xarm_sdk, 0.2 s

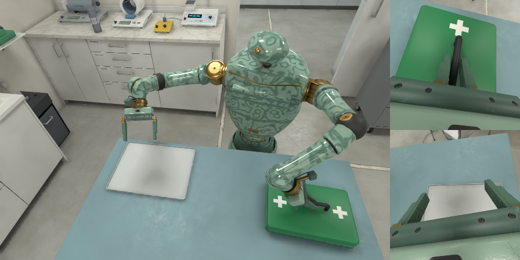R 612 -394 241, 70 32 -64, 42 -91 0, 110. L 554 306 86, -14 73 -67, 98 18 0, 18. Base. Camera 1100 92 931, -63 -30 -72, -39 92 -4
right.set_servo_cartesian([612.3, -393.5, 240.8, 179.7, -50.2, 25.2])
right.set_gripper_position(850)
left.set_servo_cartesian([554.3, 306.4, 85.9, -179.8, -48.1, 100.2])
left.set_gripper_position(142)
base.move(0.0, 0.0, 0.0)

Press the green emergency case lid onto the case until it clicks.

right.set_servo_cartesian([611.9, -393.6, 241.1, 179.7, -50.2, 25.2])
left.set_servo_cartesian([553.8, 306.0, 86.1, -179.8, -47.9, 100.2])
left.set_gripper_position(346)
base.move(0.0, -0.1, 0.0)
